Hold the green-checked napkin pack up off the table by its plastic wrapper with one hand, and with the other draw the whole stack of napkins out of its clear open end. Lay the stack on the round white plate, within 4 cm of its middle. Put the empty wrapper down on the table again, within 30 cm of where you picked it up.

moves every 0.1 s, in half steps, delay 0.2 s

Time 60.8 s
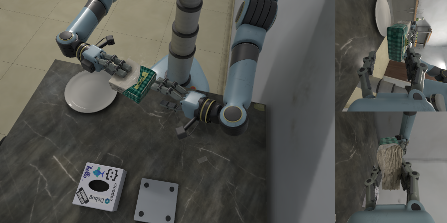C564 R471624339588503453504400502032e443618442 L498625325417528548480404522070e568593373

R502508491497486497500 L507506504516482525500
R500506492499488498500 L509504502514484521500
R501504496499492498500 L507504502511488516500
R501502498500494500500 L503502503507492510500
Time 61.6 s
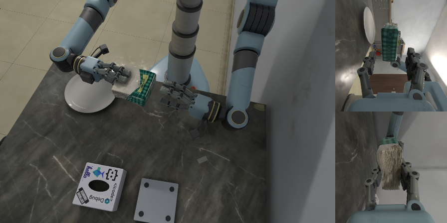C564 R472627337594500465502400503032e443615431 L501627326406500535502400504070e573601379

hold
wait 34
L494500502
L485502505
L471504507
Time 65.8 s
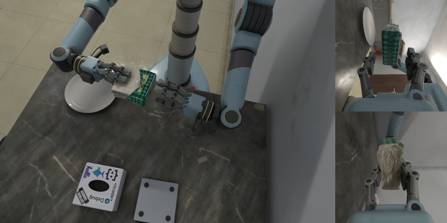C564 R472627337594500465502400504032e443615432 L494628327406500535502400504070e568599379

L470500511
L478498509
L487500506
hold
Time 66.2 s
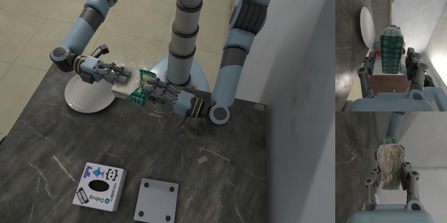C564 R472627337594500465502400504032e443615432 L487628330406500535502400504070e565600380

hold
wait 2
L500498500500500500460
L500498500500500500460
L500498500500500500460
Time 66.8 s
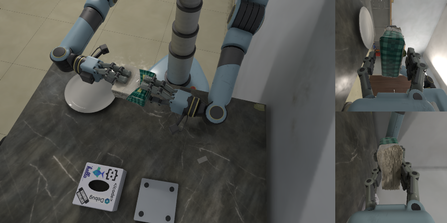C564 R472627337594500465502400504032e443615432 L486628330406500535502400504070e564599380

L501500502500500500463
hold
hold
hold
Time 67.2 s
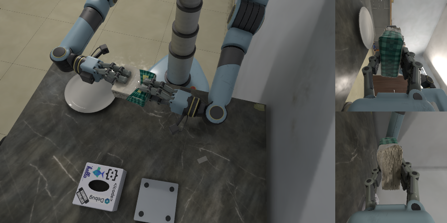C564 R472627337594500465502400504032e443615432 L486628330406500535502400504039e564599380

hold
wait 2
L500498500500500500490
hold
hold
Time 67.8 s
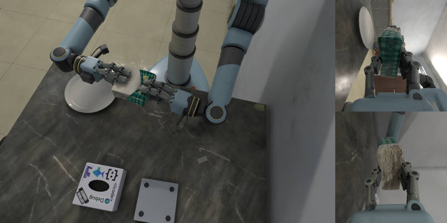C564 R472627337594500465502400504032e443615432 L486628330406500535502400504035e564599380

hold
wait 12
R500498500500500500510
hold
R502498501
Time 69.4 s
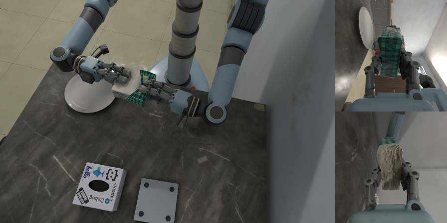C564 R472627337594501465502400503035e443615431 L486628330406499535502400503033e564599380

R506498500
R508498498
R510498497499500498492
R512498497
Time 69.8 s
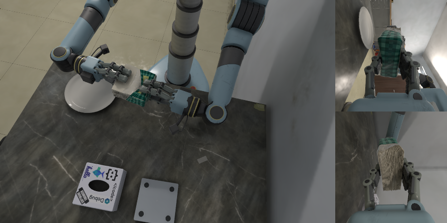C564 R472627336594501465502400503043e444615431 L486628330406499535502400503033e564599380

R513498496 L499500502
R515498495
R515498495
R517498493
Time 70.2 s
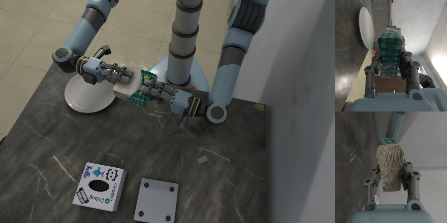C564 R474627336594500465501400503038e445615431 L487628330406500535502400504033e565599380

R517498493500500500506
R519496494
R515496495
hold
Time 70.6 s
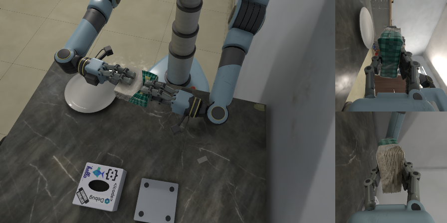C564 R476627335594501465502400503038e446615430 L487628330406500535502400504033e565599380

R506498498498500499504
hold
R508498500499500498506
hold
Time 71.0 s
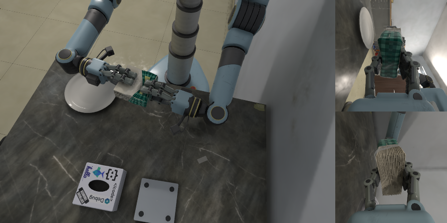C564 R476627335594500465502400504037e447615430 L487628330406500535502400504033e565599380

hold
R506496498500500500490 L493500504500500500507
hold
R506498498 L495498504
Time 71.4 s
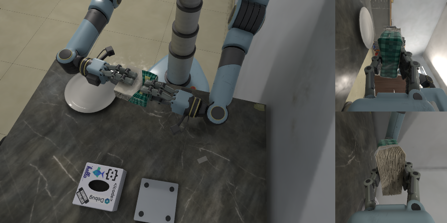C564 R477627335594500465501400503036e447615430 L487628330406500535502400504035e565599380

L497498503
L501500502
L506500500
R506498498500500500490 L510498497
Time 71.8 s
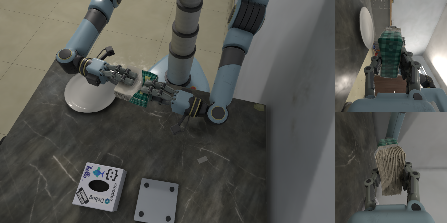C564 R477627335594500465502400503034e447615430 L487628329406500535502400504035e565600380

L513498496
L515500495
R499498502498500501494 L517500495
L517500495
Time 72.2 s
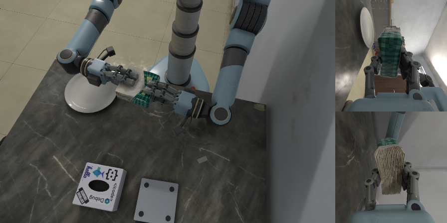C564 R478627334594500465502400503033e447616430 L490628329406499535502400503035e566599379

hold
hold
R500500500 L500500500500500500500
hold
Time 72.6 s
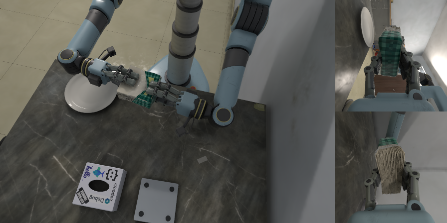C564 R478627334594500465502400504034e448616430 L491628328406499535502400503035e567599379

R499498502
hold
L502498501
hold
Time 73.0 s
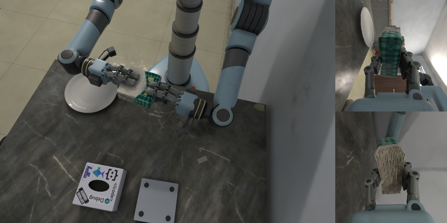C564 R478627334594501465502400504034e448616430 L491628328406499535502400503035e567599379

hold
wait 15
L508500498
L515500495
L521500492
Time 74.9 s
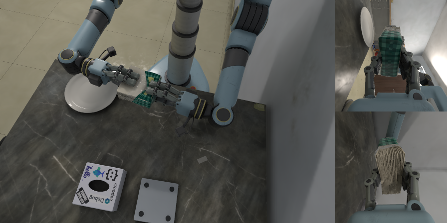C564 R478627334594500465502400504034e448616430 L491628328406499535502400503035e567599379

L526500490
L528500490
L528500490
L524500491
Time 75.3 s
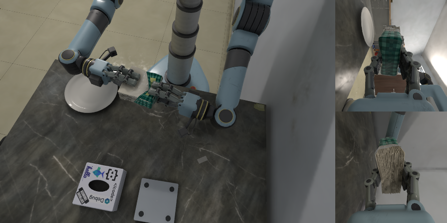C564 R479627334594500465502400504034e448616430 L494628327406499535502400503035e569599378

L519500492
L508500498500500500510
hold
hold
